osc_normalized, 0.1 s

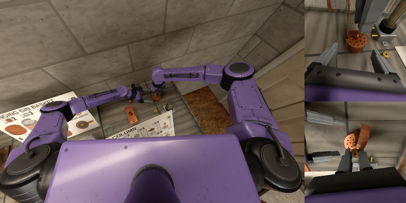R 472 -52 98, 0 -1 -100, 51 -86 1, 21. L 472 4 52, 9 -85 -51, -99 -10 0, 88. Base. Head -2 66. Camera 110 -2 752, 41 -2 -91, -4 -100 0

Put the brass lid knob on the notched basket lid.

[0.000, 0.000, 0.000, 0.000, 0.000, 0.000, 1.00, 0.007, -0.061, -0.039, 0.000, 0.000, 0.000, -0.88, 0.000, 0.000, 0.000, 0.000, 0.000]
